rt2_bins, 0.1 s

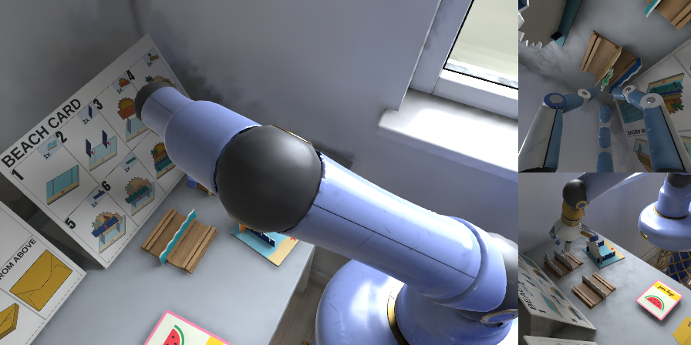R 585 27 132, 14 -41 -90, 95 31 0, 26, tips 0 -21 146, 18 11 147, -18 11 146. Camera 112 352 796, 43 -43 -79, -71 -70 0

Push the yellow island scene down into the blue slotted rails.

0 128 128 121 128 128 128 209 128 128 128 128 128 128 128 128 128
